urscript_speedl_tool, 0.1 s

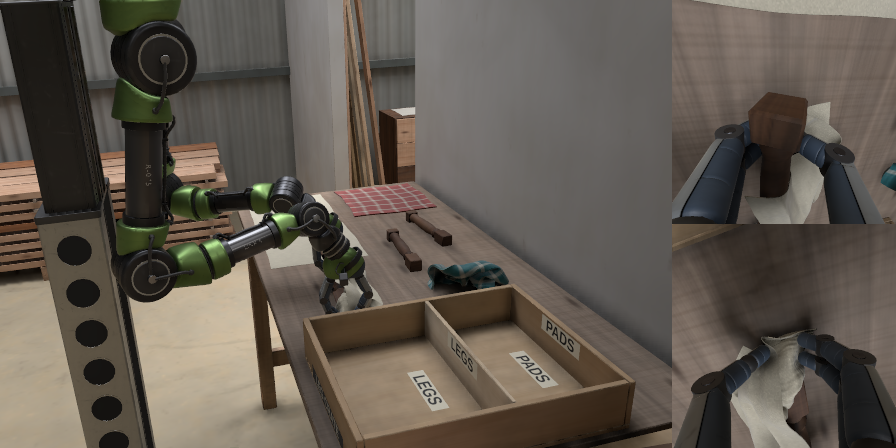R -6 663 1218, 1 100 0, -100 0 -8, 30, tips 0 -24 145, 12 23 146, -12 23 146. L -32 662 1443, 17 98 3, 97 -17 16, 0, tips 0 0 140, 12 -3 144, -12 -3 144. Base. Camera 685, -2 35 94, 100 4 0

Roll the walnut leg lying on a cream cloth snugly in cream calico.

speedl(in_tool([0.000, 0.000, 0.000, 0.00, 0.00, 0.00]), a=5) # right
rq_move(195) # right
set_thumb([0.000, 0.000, 0.000]) # right
set_index([0.000, 0.000, 0.000]) # right
set_middle([0.000, 0.000, 0.000]) # right
speedl(in_tool([0.000, 0.000, 0.000, 0.00, 0.00, 0.00]), a=5) # left
rq_move(255) # left
set_thumb([0.000, 0.000, 0.000]) # left
set_index([0.000, 0.000, 0.000]) # left
set_middle([0.000, 0.000, 0.000]) # left
set_base([0.000, 0.000, 0.00])
